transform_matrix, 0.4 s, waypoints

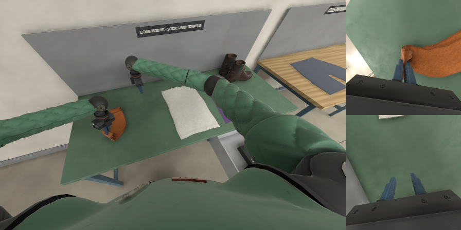R 821 141 320, 0 0 -100, -96 -29 0, 40. L 523 351 266, -26 16 -95, 79 -54 -31, 6. Base. Head -8 54. Camera 137 -4 916, 58 -9 -81, -14 -99 1
right matrix: 0.292 -0.956 -0.002 0.821 -0.956 -0.292 -0.001 0.141 0.001 0.003 -1.000 0.320; gripper: 0.040
left matrix: 0.562 0.786 -0.258 0.523 0.827 -0.537 0.164 0.351 -0.009 -0.305 -0.952 0.266; gripper: 0.006
base: 0.000 0.000 0.000
head: -0.140 0.942

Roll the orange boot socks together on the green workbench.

right matrix: 0.292 -0.956 -0.003 0.821 -0.956 -0.292 -0.001 0.141 0.000 0.003 -1.000 0.321
left matrix: 0.515 0.654 -0.555 0.560 0.857 -0.396 0.329 0.325 -0.005 -0.645 -0.764 0.248; gripper: 0.000
